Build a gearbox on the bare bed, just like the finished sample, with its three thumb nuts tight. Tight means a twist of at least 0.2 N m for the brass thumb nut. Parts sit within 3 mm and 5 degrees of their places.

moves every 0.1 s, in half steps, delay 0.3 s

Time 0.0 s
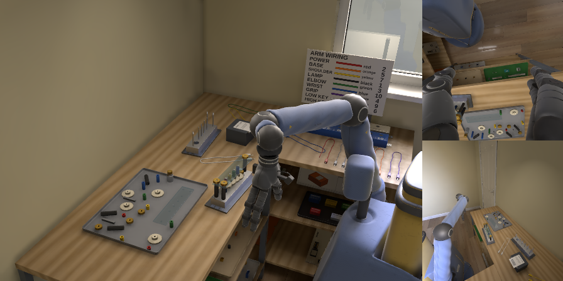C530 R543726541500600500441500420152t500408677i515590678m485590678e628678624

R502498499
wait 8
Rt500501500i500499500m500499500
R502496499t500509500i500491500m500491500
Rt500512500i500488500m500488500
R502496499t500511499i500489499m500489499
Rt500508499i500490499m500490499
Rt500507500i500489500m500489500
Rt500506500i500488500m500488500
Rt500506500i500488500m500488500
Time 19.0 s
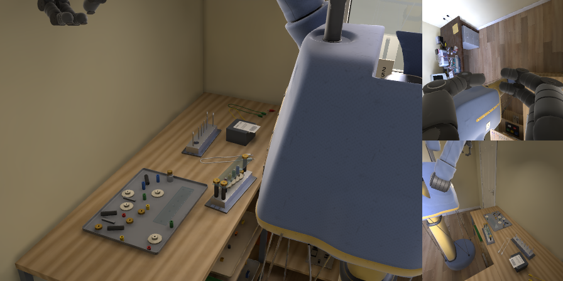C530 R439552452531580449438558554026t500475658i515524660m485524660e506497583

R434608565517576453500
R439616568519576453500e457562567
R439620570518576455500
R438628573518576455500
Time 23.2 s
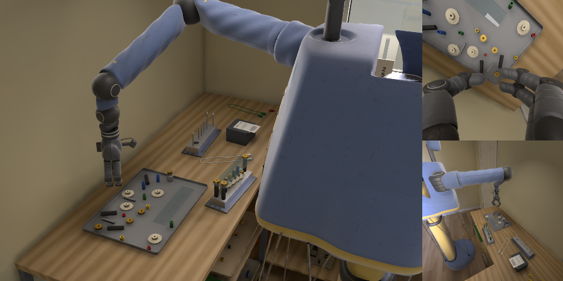C530 R415729583500600500513500401027t500475658i515524660m485524660e481593654

R461510537t500500501i500500501m500500501
R454526541t500502500i500498500m500498500
R462552534t500500501i500499500m500499500
R477576519t500501500e483550486
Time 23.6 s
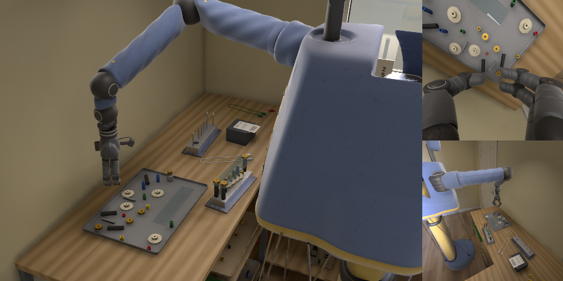C530 R412729587500600500513500401025t500476658i515523660m485523660e481594653

R492602507t500499500e483568484
R498614501e483580484
R503612497e484580482
R501594498e489564483
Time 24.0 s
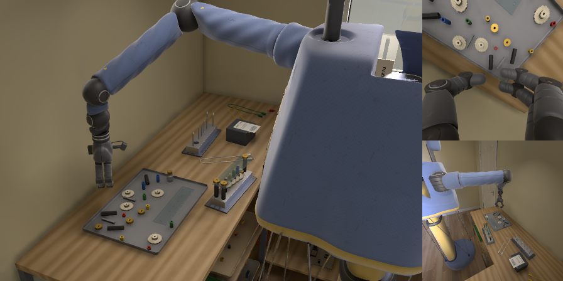C530 R405742593501600500513500401024t500476659i515523660m485523660e478603651

R503572497
R504546499
R501516498
R503508497
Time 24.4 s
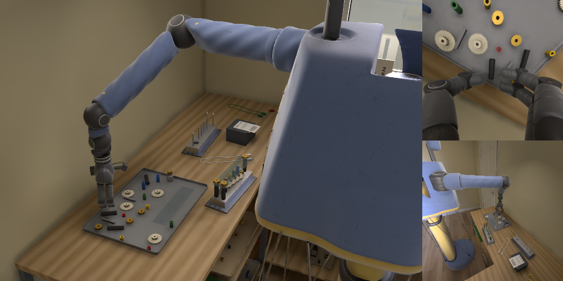C530 R405765594501600500513500401024t500476659i515523660m485523660e475617647

hold
R501500498
hold
hold
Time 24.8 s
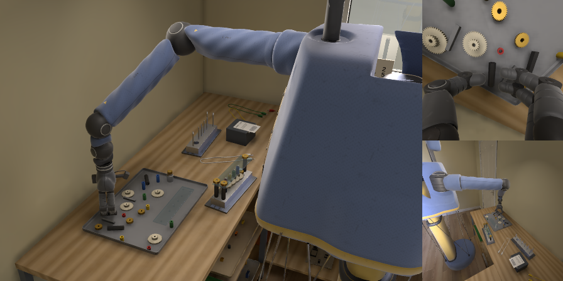C530 R405769594500600500513500401024t500476659i515523660m485523660e475619647

hold
R499506498
R499518498
R501522498
R499516498
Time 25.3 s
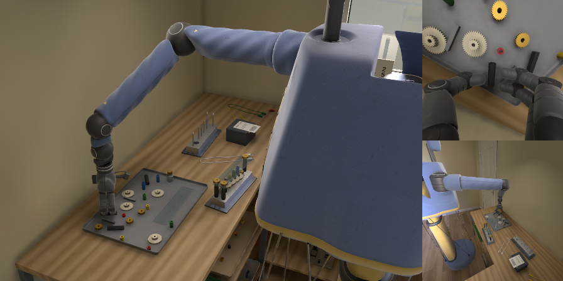C530 R405769594500600500513500401024t500476659i515523660m485523660e475619647

R499514498
R501512498
R503508497
R501502498
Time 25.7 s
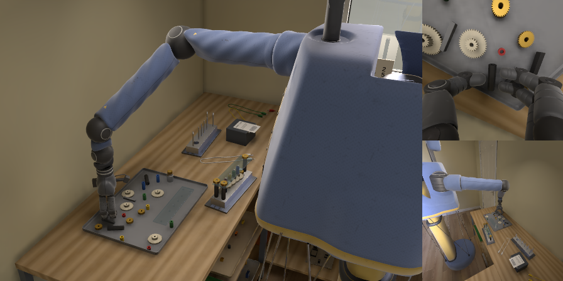C530 R404774594500600500513500401024t500476659i515523660m485523660e475623646

hold
hold
Rt500505500i500495500m500496501
hold
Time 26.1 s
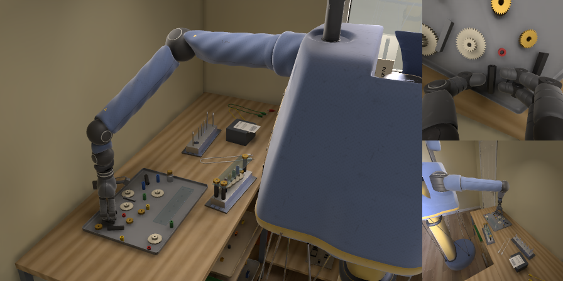C530 R404775593500600500513500401024t500476659i515523660m485522659e475624646

Rt500505500i500495500m500496501
Rt500504500i500495500m500496501
Rt500503500i500495500m500495500
Rt500503500i500495500m500495500
Rt500504500i500495500m500495500
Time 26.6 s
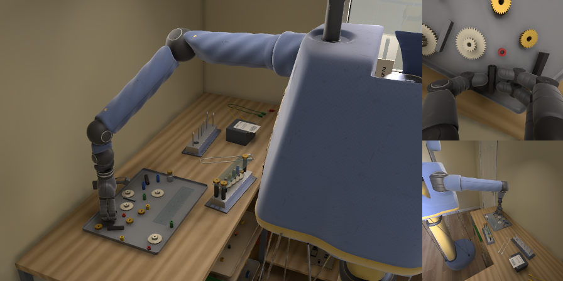C530 R404776594500600500513500401015t500480659i515518660m485518660e475624646

Rt500499500i500499500m500499500
Rt500502498i500498499m500498499
Rt500505496i500496497m500496497
Rt500507496i500495497m500495497
Rt500507496
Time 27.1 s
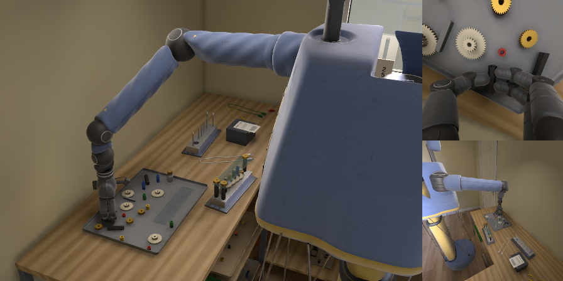C530 R404776594500600500513500401008t500483659i515513661m485513661e475624646

Rt500508496i500494497m500494497
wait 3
R501476498
R501450498
R501418498e503446512
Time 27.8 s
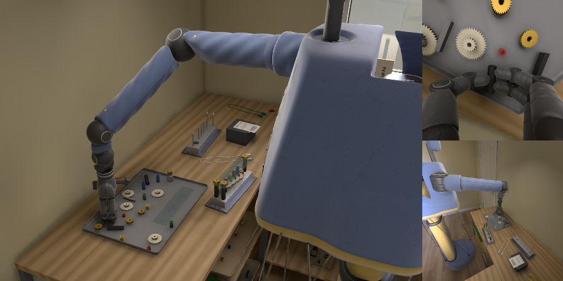C530 R404776594500600500513500401007t500483659i515513660m485513660e475624646

R505402496
R510400493
R521418487500506500500
R528444483499528511500
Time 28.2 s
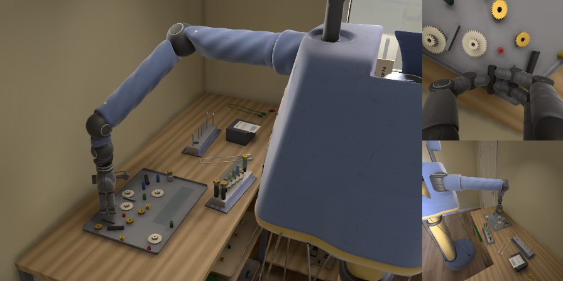C530 R404764593500600500513500401007t500483659i515513660m485513660e476614649

R535468483498554521500e546504555
R537482485492570529500e559520564
R537486483489576533500e560534561
R535488483483576534500e564542560
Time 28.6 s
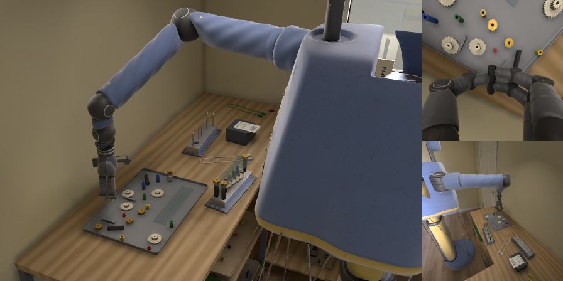C530 R409749591494600501499501400007t500483659i515513660m485513660e483608657

R532490482479574535500e565550556
R531492485475574535500e566556553
R533496484471572536500e567562549
R531496485465570537500e575568549
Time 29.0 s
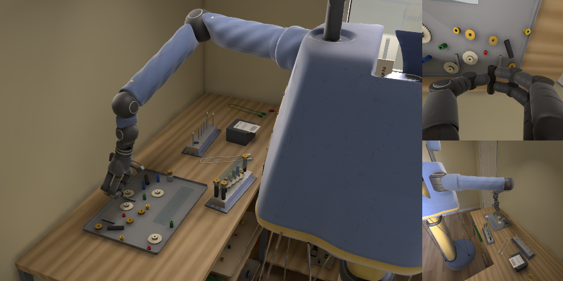C530 R415747589474597501454489412007t500483659i515513660m485513660e492613666

R531494485461568537500e583578546
R530494487456564536500e596584549
R527496486454560536500e600588543
R524496489460548533500e597576538
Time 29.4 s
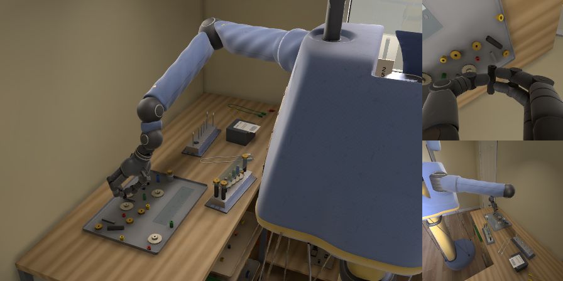C530 R421745586449586502422454458007t500483659i515513660m485513660e509629678

R520498490464538527500e583562527
R518498490468532524500e571552521
R518498490468530524500e563550515
R516498491467526522500e552548507
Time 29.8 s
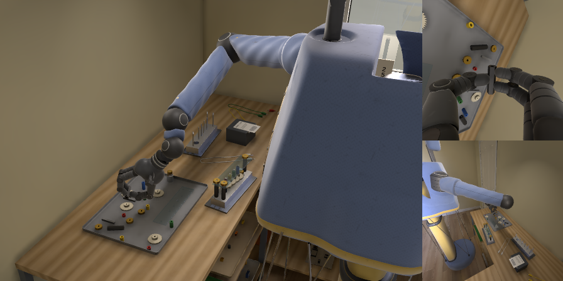C530 R425744584433574503426433502007t500483659i515513660m485513660e522641683

R514496492467524522500e542550500
R514496492468524524500e533558492
R515498494464526525500e531568487
R517498493460526526500e532578480
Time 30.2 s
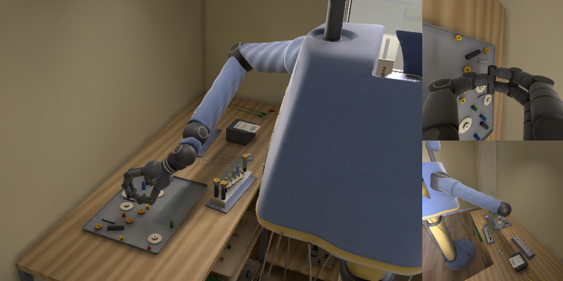C530 R429743582422563503443427538007t500483659i515513660m485513660e535653686

R518498490457526530500e534588473
R522496489448528534500e542598467
R528496488438530537500e550604458
R533498484432530539500e550600458
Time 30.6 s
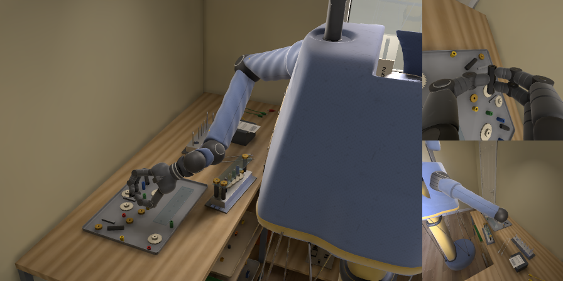C530 R432743580414551502463435567007t500483659i515513660m485513660e541668682

R534498482431526541500e545592455
R533504484438520537500e539576461
R529510485448514530500
R523532485468508520500e547560467
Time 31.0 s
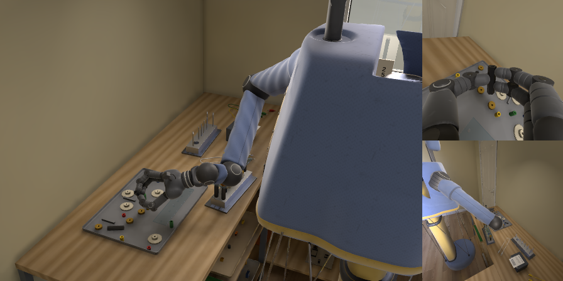C530 R438741578405531502492469595007t500483659i515513660m485513660e551686675

R517558487e565562466
R512586492e563558465
R507600496e536546466
R501586498e512530476
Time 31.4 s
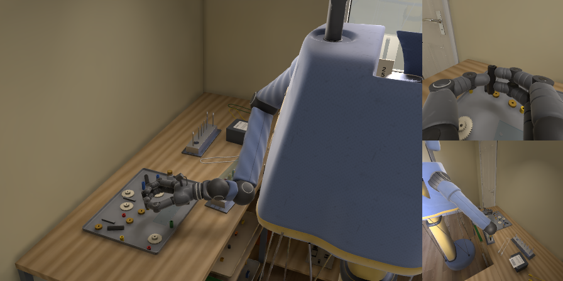C530 R443746575401516504504500600007t500483659i515513660m485513660e560699668

R499558498e500518485
R502530499500500500500e500506494
R503510497
hold
